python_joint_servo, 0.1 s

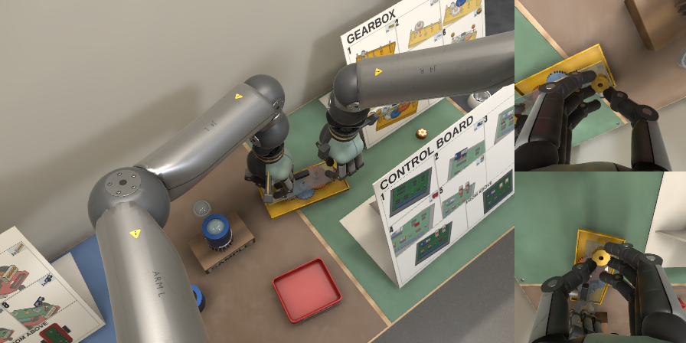R joints 97 7 -132 77 -50 16 -42, 580 -75 71, -1 1 -100, -91 -42 0, 12, tips 0 -14 144, 23 15 146, 0 16 146, -23 4 143. L joints 79 15 -99 72 -76 -7 35, 574 77 71, 0 0 -100, 36 93 0, 9, tips 0 13 144, 23 -15 146, 0 -14 147, -23 -5 143. Torso joints 813. Base. Camera 157 172 961, 45 -7 -89, -25 -97 -5
right.servo_j([1.689, 0.120, -2.312, 1.338, -0.872, 0.272, -0.730])
right.gripper.move(0.012)
right.move_thumb(0.000, -0.014, 0.144)
right.move_index(0.023, 0.015, 0.146)
right.move_middle(0.000, 0.016, 0.146)
right.move_ring(-0.023, 0.004, 0.143)
left.servo_j([1.380, 0.264, -1.720, 1.251, -1.318, -0.114, 0.619])
left.gripper.move(0.009)
left.move_thumb(0.000, 0.013, 0.144)
left.move_index(0.023, -0.015, 0.146)
left.move_middle(0.000, -0.014, 0.147)
left.move_ring(-0.023, -0.005, 0.143)
torso.move(0.813)
base.move(0.000, 0.000, 0.000)

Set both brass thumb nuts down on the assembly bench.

right.servo_j([1.703, 0.122, -2.341, 1.366, -0.836, 0.272, -1.201])
right.gripper.move(0.000)
right.move_thumb(0.000, 0.002, 0.136)
right.move_index(0.023, 0.003, 0.142)
right.move_middle(0.000, 0.004, 0.141)
right.move_ring(-0.023, 0.005, 0.143)
left.servo_j([1.359, 0.279, -1.685, 1.253, -1.336, -0.141, 1.095])
left.gripper.move(0.000)
left.move_thumb(0.000, -0.003, 0.137)
left.move_index(0.023, -0.002, 0.142)
left.move_middle(0.000, -0.002, 0.142)
torso.move(0.815)
